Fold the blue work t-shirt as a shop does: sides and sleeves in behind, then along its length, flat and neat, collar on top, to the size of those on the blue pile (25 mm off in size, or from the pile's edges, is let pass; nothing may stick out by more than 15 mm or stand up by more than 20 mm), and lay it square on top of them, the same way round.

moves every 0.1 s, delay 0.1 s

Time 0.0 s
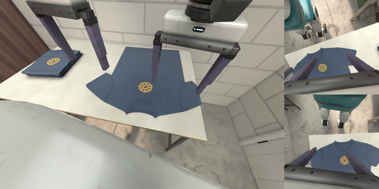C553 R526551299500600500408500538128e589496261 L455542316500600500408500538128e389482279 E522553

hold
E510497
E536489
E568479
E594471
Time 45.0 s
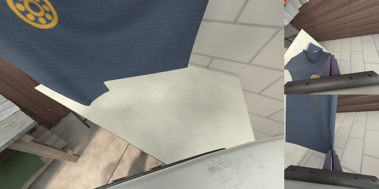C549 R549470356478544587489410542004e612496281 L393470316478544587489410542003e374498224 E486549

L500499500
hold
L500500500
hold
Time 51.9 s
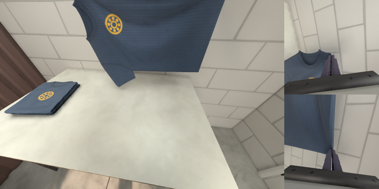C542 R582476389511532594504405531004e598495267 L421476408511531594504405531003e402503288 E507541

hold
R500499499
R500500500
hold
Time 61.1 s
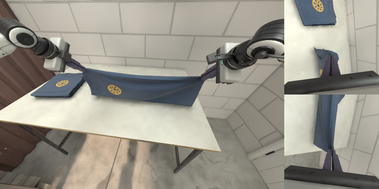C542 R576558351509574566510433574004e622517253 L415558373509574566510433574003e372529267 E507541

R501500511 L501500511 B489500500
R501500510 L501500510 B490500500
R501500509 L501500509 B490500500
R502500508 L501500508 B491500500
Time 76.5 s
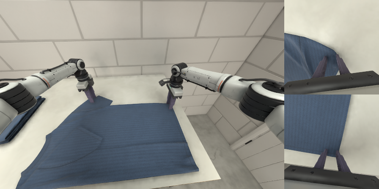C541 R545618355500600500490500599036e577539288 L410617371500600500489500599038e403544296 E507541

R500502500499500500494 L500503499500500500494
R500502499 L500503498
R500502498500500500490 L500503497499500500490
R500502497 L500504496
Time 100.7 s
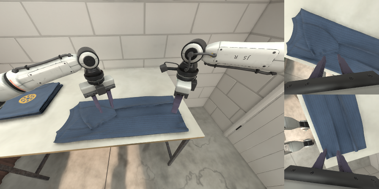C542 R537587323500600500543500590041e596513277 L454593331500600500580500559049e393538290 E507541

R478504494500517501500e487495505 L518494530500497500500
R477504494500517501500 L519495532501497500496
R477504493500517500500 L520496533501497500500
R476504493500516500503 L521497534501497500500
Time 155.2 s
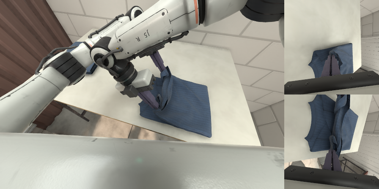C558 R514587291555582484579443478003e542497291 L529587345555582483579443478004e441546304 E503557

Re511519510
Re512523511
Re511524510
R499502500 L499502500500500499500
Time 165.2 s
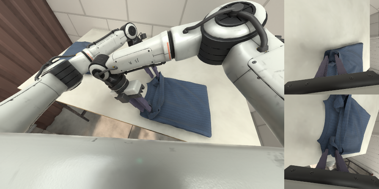C558 R503600294548586486583450477029e543516297 L518600349548587486584450477029e437549303 E503557

R491484503504500514500 L491484503504500515500
R493481502504500514504 L493481502504500515505
R497480501504500514500 L496480501504500514500
R500481500503499513505 L499481500503499512504
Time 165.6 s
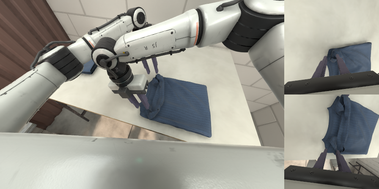C558 R499593295529596492592470474038e555510297 L515593350528596492592471474039e443539305 E503557

R506482499503498511500 L505482497503499511500
R512483498503498510505 L510483494503498511505
R518483497502498510500 L515483492503498511500
R523484496502498510500 L519484491502498510500
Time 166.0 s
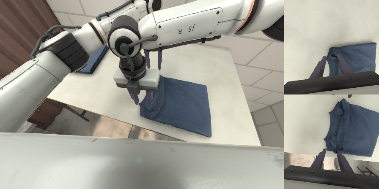C558 R503585294511599498596488476048e572506295 L518585348511599497596488476048e454530304 E503557

R522487496502498508500 L518487491502498508500
R516491496501499506500 L514490493502499506500
R508496498 L506495496
R503499499500500500503 L502499499500500501503
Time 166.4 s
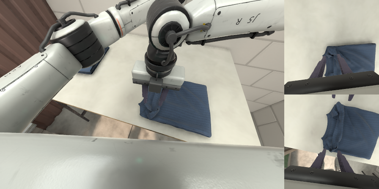C558 R511580293500600500598500478048e586505291 L524579345500600500597500477048e465526301 E503557

R500500500
hold
hold
hold
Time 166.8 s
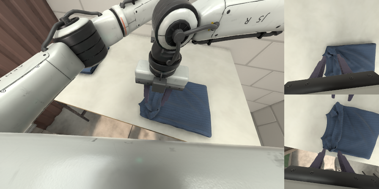C558 R511579292500600501598500478051e586505291 L525579345500600500597500478051e465525301 E503557

hold
hold
R506503499499500497494 L506504498499500497494
R512507497498500494483 L512508496499500494483
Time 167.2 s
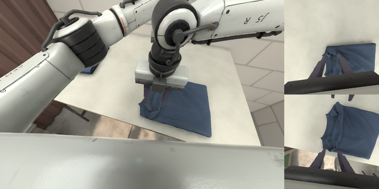C558 R512580292502600500598498478051e586505291 L526580345501600499597498478051e465526301 E503557

R518513495497501491500 L518513494498500491500
R522517494496501489473 L523516492497501488481
R523519494496501488500 L525519492496501487500e492517501
R523520494496501488492 L524521492496501488495e493516500
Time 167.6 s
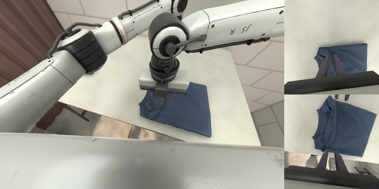C558 R521587290517598494596482477024e583507293 L535587341518598495596482477023e463533302 E503557

R524522494497501490500 L523522492497501490500e497518498
R523523493498501492496 L523523493498501491496
R518525494499501493500 L518525494499501493500
R510525497499501494500 L510526497499501495500
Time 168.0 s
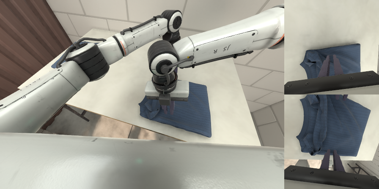C558 R530596287529595491592470477013e583510294 L544596339529595491592469477014e463539301 E503557

R501522500 L501522500
R495516501 L496516501500500499500
R496508501 L496508501
R498503501 L498503501
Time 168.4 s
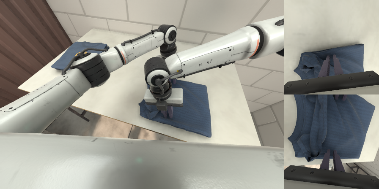C558 R530604287533594490591466476013e579515296 L544604338533594490591466476014e461545300 E503557

hold
L500500500
hold
R497499501 L497500501
R494500502 L494500501
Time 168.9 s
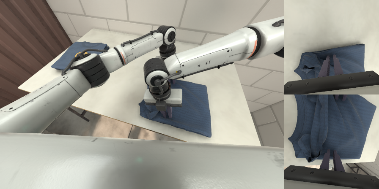C558 R530604287533594490591466476013e578516296 L544605339533594491591466476014e461545301 E503557

R490500503 L490500502
R487500504 L487500504
R486500504 L487500504
R485500504 L487500504
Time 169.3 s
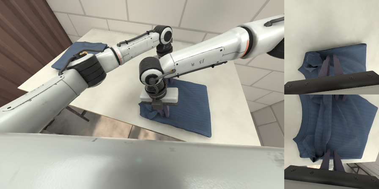C558 R525604289533594490591466476013e573516297 L539605340533594491591466476014e456546302 E503557

R486500504 L487500503
R486500504 L486500504
R486500504 L487500504
R486500504 L487500504
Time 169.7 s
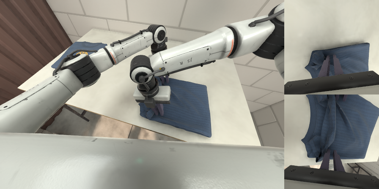C558 R519604291533594490591466476013e567517298 L533604342533594491591466476014e451547302 E503557

R486501504 L487500503
R486501505 L486501503499500500500
R486500505 L486501504
R486500504 L486500504
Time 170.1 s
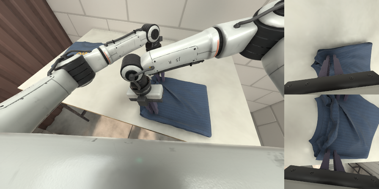C558 R513605293533594490591466476013e562518299 L527605343533594490591466477014e446548303 E503557

R486500504501500501500 L487500504
R486500504501500502500 L487500504501500502500
R486501504501500502500 L487500504501500503500
R486501504501500503500 L486500504501500503500e492494502
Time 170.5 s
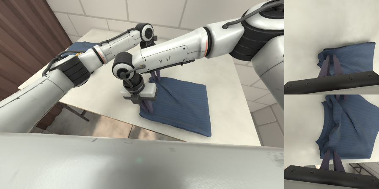C558 R507605294531595490591467476013e557519299 L522605345531595491591467476014e443548303 E503557

R485501504501500503500 L485501504
R486501504501500502500 L486501504500500502500
R486501505501500502500 L486501504500500503500
R486500505501500503500 L487501504501500503500
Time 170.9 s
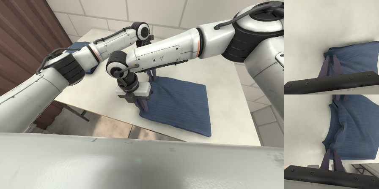C558 R500605296528596492592471476013e553520299 L515605347528596491593471476014e439546304 E503557

R486500504501500503500 L487501504501500503500
R487501504501500503500 L487501504501500502500
R489501504 L489500504501500502500
R492501502 L492501502
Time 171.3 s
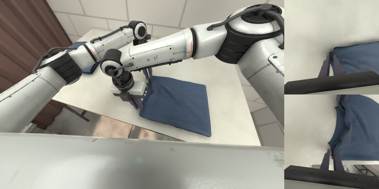C558 R495605298524597493594475475013e550521299 L510605348525597493594474476014e437546304 E503557

R496500501500499501500 L496500501
hold
R500500500
hold
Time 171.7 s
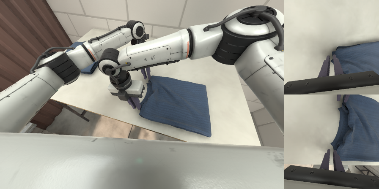C558 R493605299523597493594476476013e550521299 L508605349524597493594475476014e436546304 E503557

R500499500500501500507 L500499500500500501506
R501493500501501501500 L500493500501500502500
R502485500501501503519 L501485500501500503518
R504479499502501505500 L504479500502501505500
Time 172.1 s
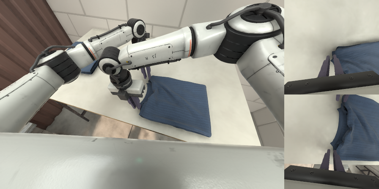C558 R493602298521598494594478475013e552519299 L508602349521598494594478475032e437544304 E503557

R507478498502501507525 L506478499502502507506
R512485497502501507500 L510486497502501508500
R516495496502501507528 L515494496502500508503
R523500494502500507500 L522500493502500507500
